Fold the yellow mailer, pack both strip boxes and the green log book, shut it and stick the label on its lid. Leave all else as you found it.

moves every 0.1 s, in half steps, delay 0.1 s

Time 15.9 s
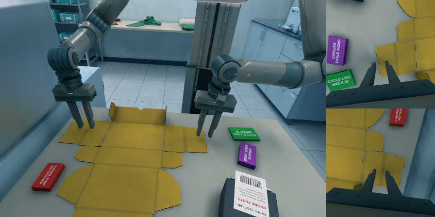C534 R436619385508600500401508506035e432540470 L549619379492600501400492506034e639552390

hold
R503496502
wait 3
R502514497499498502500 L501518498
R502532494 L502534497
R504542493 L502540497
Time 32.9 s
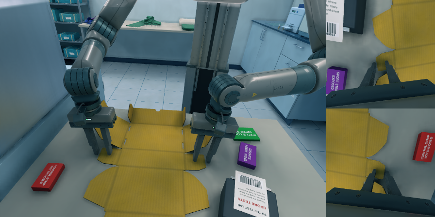C534 R459624357508600500400508505035e446542442 L543625352492600501400492506035e629542373

R521500501 L483500504
R523498501 L483498504
R519494500 L484492502
R519486500 L486486503
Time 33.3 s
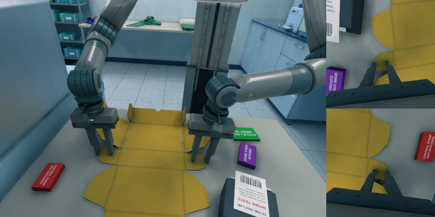C534 R460625357507600500400507506037e447543442 L541625353493600500400493506037e627542373

R520476499 L483474504
R523466501 L482462505
R529458500 L477454506e491486485
R534454498 L471450505
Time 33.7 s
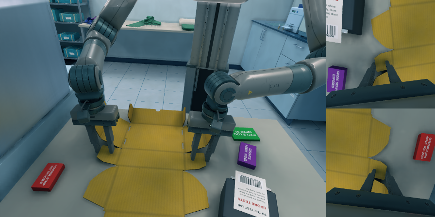C534 R461621357506600500400506506038e446543442 L541622352494600500400494506037e627541373

R542452498500498496507 L462448507
R550454497500498493500 L453450506
R559458498499498487500 L444454506501500513500
R566466497499498480500 L436462506501500520500
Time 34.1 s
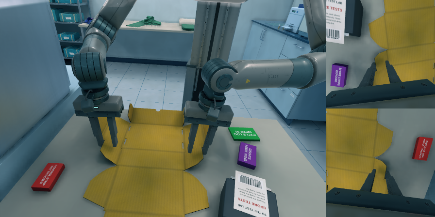C534 R465613357505600500400505506037e445542441 L537613353494600500400494506037e624539370

R572474496498498470500 L432472506502500530500
R574484496497498465500 L431482508503500535500
R574498496497500460500 L432496506504500538500
R572510496497500460510 L435510505502500537500
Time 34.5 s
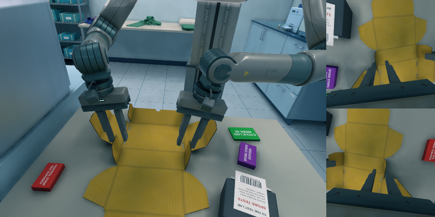C534 R475607357519598499402519505035e446542441 L526607353480598501402480505035e622539370

R564526496499500468500 L441524507501500532500
R553542499500500478494 L449540505502500523500
R545540496498500492500 L463552505501500510500
R535542501499500502500 L469546504500500500500e460508510
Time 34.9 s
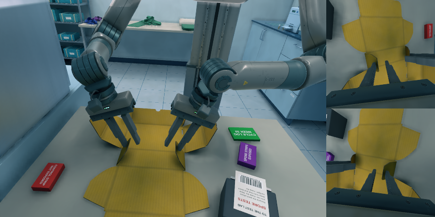C534 R485611356536593499407536505035e450545442 L516611354465594503407465505035e623543374

R525544502499500509500 L480542506497500493500e455502504
R518540505501500510500 L485538505498500489500e455500499
R512530500 L492530502
R506520502500500504500 L494522501
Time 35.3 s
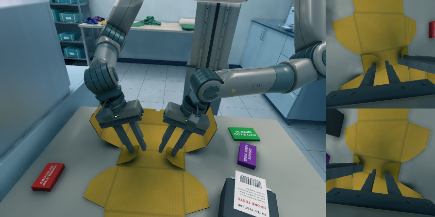C534 R489618356532595498405532505035e454548441 L513618354468595502405468505035e617544375

R504510500
R502502501 L502502501
R492484502500500504500 L512484500499500497500
R482466502501500510500 L523466501498500492500
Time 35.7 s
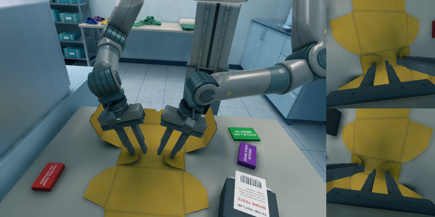C534 R490620356531595498405531505035e456549441 L512620354469595502405469505034e614544375

R466456504501500517500 L536456500499500483500
R457456503505500522500 L546452499498500477500
R458472499515498524500 L550450499499500473500
R464486493527498520500 L552442505498500470500
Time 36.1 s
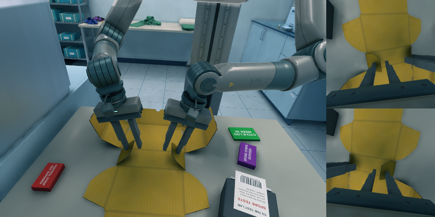C534 R483614356520598501402520506035e452546439 L519613354480598501402480506035e615541372

R470498488537496519500 L557430515499500468500
R470500488541496517500 L562422533498500466490
R473500487543496518500 L553436565e494486487
R472498489541496517500 L537460600498500484491e499506509
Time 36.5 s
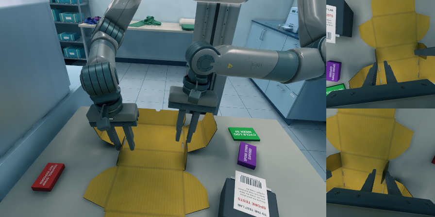C534 R478614354511597519401510506035e456541427 L527603357496600500400496505025e614538368

R473496490541498517500 L523482622
R475496491539498518500 L516492627501500498493
R483494494527498513500 L511494626
R491494496516498508465 L512496629503500499493
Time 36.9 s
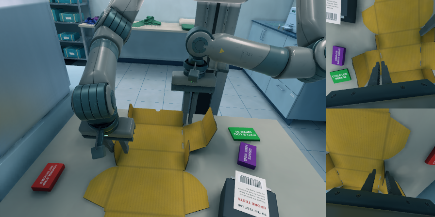C534 R474614352502591542400499506035e466532408 L530599375499600499400499506007e615540371

R494496501 L511496634501500498500e488536545
L510498635e483520527
L509504618e482512517
L508510594e485510516
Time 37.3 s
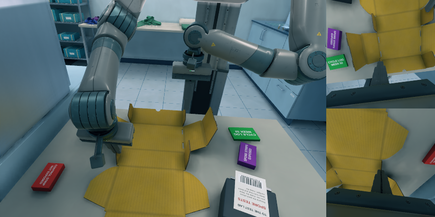C534 R473614351499589546400496505002e471527402 L532599397500600500400500505000e614546379

L507510559
hold
hold
hold
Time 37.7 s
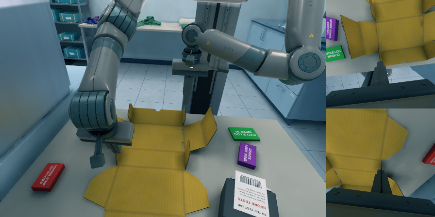C534 R473614351499589546400496505002e471527402 L533600407500600500400500505000e612548381

hold
R503496507488500500500 L501512506
R504492512477500502500 L503524509
R502488518466500502500 L503528507
R501486524458500502500 L500518500
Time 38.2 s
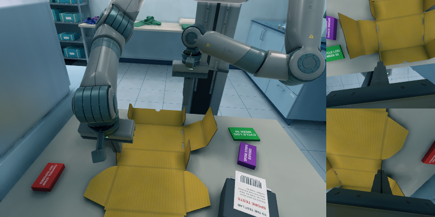C534 R473613352498591541400496505002e468530405 L533603407500600500400500506000e612549382

R501484527453500503500 L498508484
R502484530451500502500 L499502468
R505486529448500502500 L501502455
R504488531450498501500e440532626 L500504448
